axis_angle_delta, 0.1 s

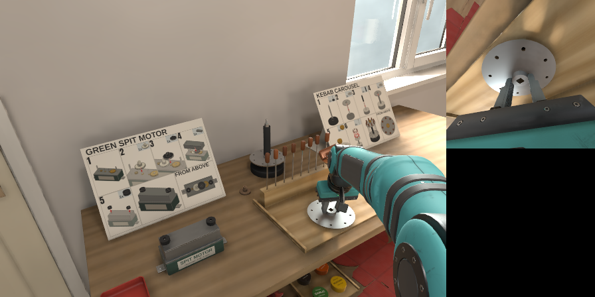R 475 -230 31, 29 -10 -95, 33 94 0, 31. Base. Camera -115 295 651, 85 -27 -46, -34 -94 -8

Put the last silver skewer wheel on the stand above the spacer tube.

position: 0.1 0.0 4.1; rotation: -0.51 -0.86 0.08 0.1; gripper: 2.1
base: 0.0 0.0 0.0
